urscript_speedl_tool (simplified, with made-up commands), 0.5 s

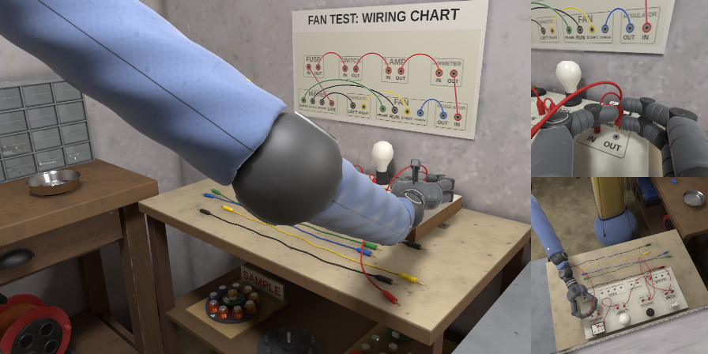R 383 400 1094, 46 9 88, 89 0 -46, 2, tips 0 -13 159, 15 11 160, -15 12 161. Base. Camera 496, -1 32 95, 100 4 0

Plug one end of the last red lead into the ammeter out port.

speedl(in_tool([-0.001, 0.001, 0.001, 0.00, 0.00, 0.00]), a=5)
rq_move(255)
set_thumb([0.000, -0.008, 0.004])
set_index([0.000, 0.005, 0.003])
set_middle([0.000, 0.006, 0.004])
set_base([0.000, 0.000, 0.000])
